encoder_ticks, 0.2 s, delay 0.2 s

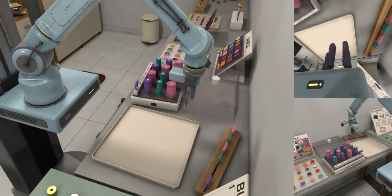R joints -20 42 -17 90 0 57 79, 620 89 150, 2 -1 -100, 99 -11 2, 19. Torso joints 536. Camera 692 -574 633, -26 75 -61, 94 33 0
1817,2528,1850,3077,2045,2695,2943,19,536

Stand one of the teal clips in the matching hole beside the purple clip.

1890,2681,1845,2822,2033,2811,2922,19,536
